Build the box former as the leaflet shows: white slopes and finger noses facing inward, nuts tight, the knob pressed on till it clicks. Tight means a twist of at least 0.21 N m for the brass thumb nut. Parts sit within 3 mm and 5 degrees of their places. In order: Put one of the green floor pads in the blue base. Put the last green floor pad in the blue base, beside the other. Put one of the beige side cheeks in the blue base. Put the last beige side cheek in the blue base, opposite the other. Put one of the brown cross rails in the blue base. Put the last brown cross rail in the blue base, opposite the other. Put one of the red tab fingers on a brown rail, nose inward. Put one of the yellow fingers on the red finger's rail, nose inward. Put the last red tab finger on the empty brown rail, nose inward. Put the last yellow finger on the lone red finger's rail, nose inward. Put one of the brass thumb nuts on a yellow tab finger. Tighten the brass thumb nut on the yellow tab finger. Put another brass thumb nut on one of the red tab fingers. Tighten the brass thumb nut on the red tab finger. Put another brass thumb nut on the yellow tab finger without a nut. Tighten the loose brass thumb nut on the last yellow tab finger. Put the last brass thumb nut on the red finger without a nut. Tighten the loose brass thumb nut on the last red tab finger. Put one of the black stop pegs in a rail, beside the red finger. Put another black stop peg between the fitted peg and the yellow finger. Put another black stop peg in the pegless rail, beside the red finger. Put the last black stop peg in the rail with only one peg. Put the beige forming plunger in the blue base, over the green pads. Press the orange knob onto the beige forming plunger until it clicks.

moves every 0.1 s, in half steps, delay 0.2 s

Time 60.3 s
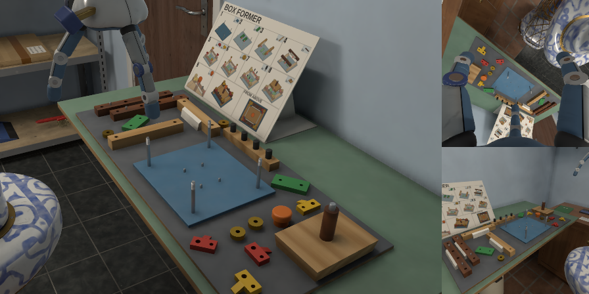C531 R464567394500600500433500574142t500418647i571541647m429541647e389521367

hold
R500494500
R500480500e500482500
R500464500e500464500
R500454500e500456500
R500452500e501458502
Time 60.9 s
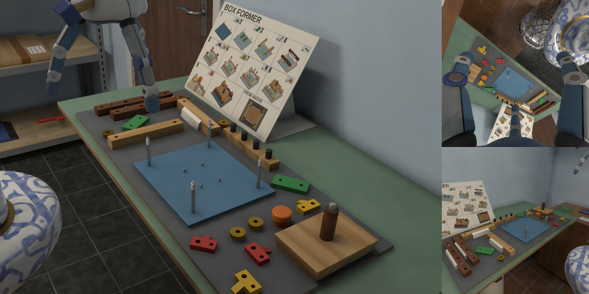C531 R464564394500600500433500574142t500418647i571541647m429541647e389519367

R500456500e499460502
R500470500e499462498
R500486500e499474498
hold
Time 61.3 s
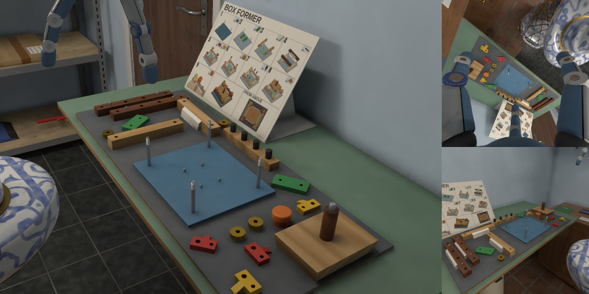C531 R464554394500600500433500574142t500418647i571541647m429541647e389510368

hold
hold
hold
B501500499
B507499492
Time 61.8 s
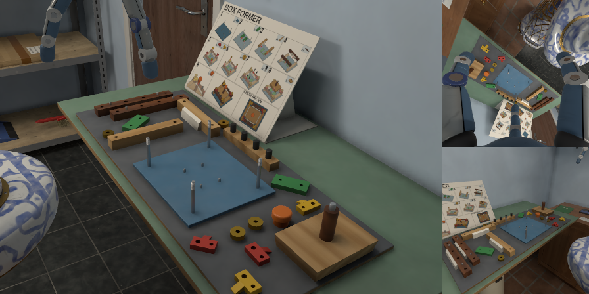C531 R464553394500600500433500574142t500418647i571541647m429541647e389507367

B517498480
B527497467
B533496459
B534496459
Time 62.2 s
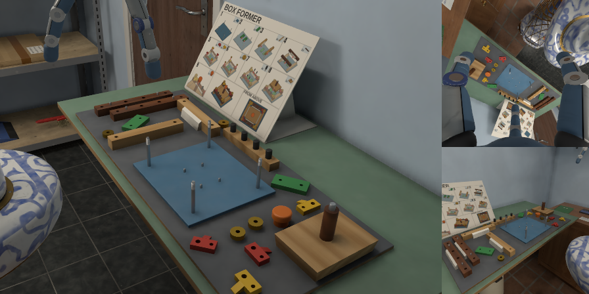C531 R467553393500600500435500576142t500418647i571541647m429541647e391507369

B530496463
B521497473
B511499487
hold
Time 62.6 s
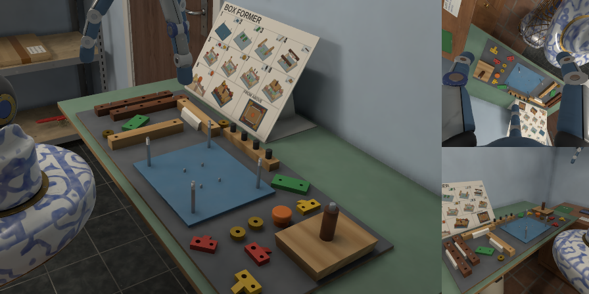C531 R479553391500600500445500584142t500418647i571541647m429541647e401507377

hold
hold
hold
hold
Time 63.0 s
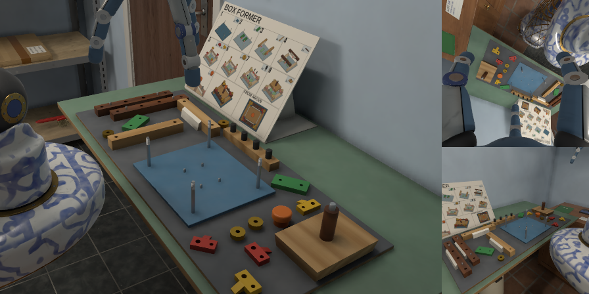C531 R480553390500600500446500584142t500418647i571541647m429541647e401507377

hold
hold
R509504509500504500500t500505500i496498500m504498500
R518512522500508500500t500510500i491495500m509495500
R529530537500514500500t500512500i490494500m510494500
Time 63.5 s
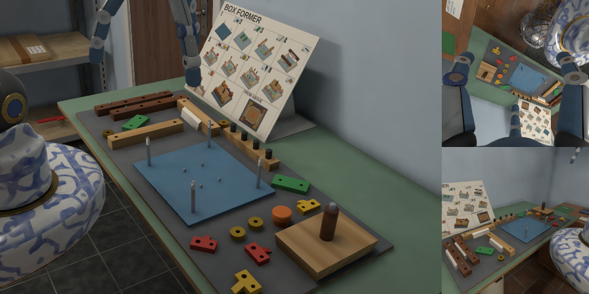C531 R480553390500600500447500585142t500418647i571541647m429541647e402507378

R540550546500518500500t500510500i491495500m509495500
R548564554500520500500t500507500i491495500m509495500
R551568559500522498500t500505500i491495500m509495500
R551570561500524498500t500505500i491495500m509495500
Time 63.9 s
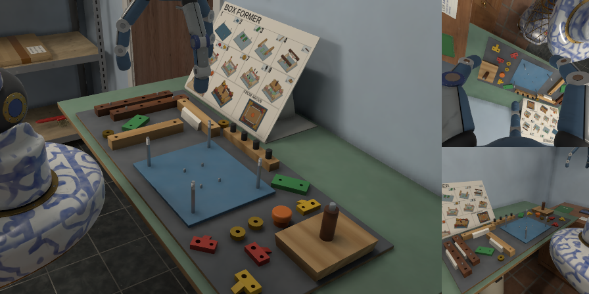C531 R486560397499600500455499589123t500431647i560535647m440535647e407504384

R549570560500524500500t500506500i491495500m509495500
R551568561500524498500t500507500i491494500m509494500e557498682
R555566561500524496500t500508500i491494500m509494500e560520660
R555572555500524496500t500508500i490494500m510494500e566532618
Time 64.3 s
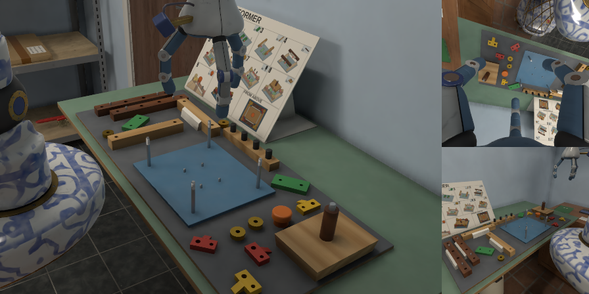C531 R497575410498600500470499596102t500438647i550529647m450529647e418499408

R553572555500522496500t500508500i491495500m509495500e561538590
R551570557500524498500t500508500i496498500m504498500
R553570559500524498500t500508500i497498500m503498500
R553570559500524498500i499500500m501500500
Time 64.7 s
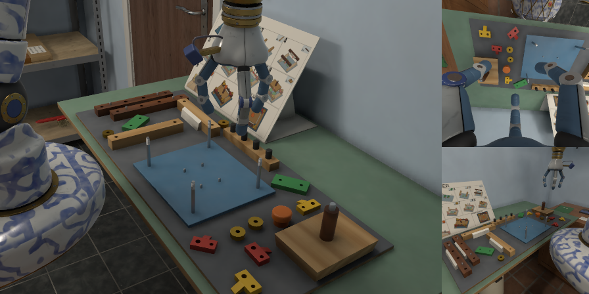C531 R509590423499600500487500599079t500447647i539522647m461522647e432506437

R553570559500524496500t500503499i493496498m507496498
R553570561502522496500t500502500i499499500m501499500e552556551
R553570561502522498500t500503499i497498499m503498499
R553572561502524498500t500509499i492496499m508496499
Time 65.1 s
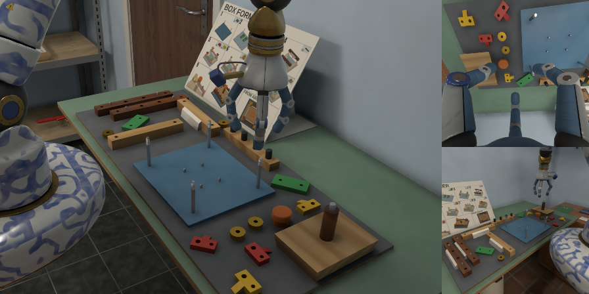C531 R520606436499600499505501600069t500455647i536521647m464521647e445517450

R553572559500524496500t500501500i501501500m499501500
R553574559500524496500t500501501
R551574559502522498500t500498501e544574528
R544572550502518498500e538572523
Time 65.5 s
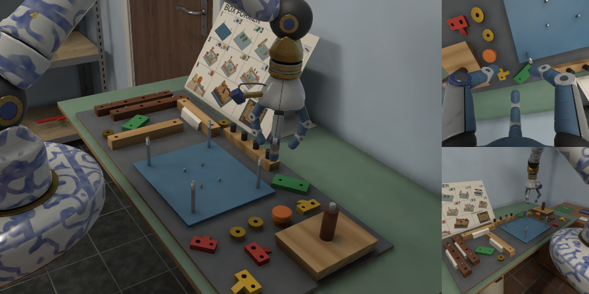C531 R532624451499600499524501597058t500460646i531518646m469518646e458534461

R535568541502514496500
R522556526502510498500
R513542511502506498500
R506524505
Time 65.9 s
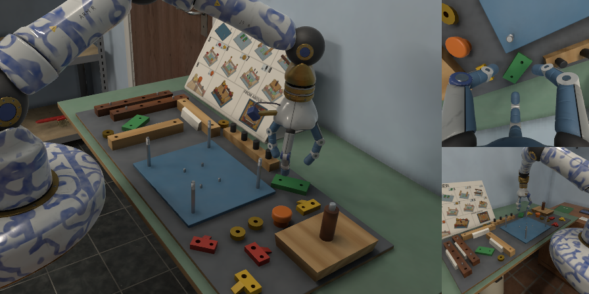C531 R541639461499600499536501593065t500459647i535520646m465520646e466548465

R500506502
hold
hold
hold
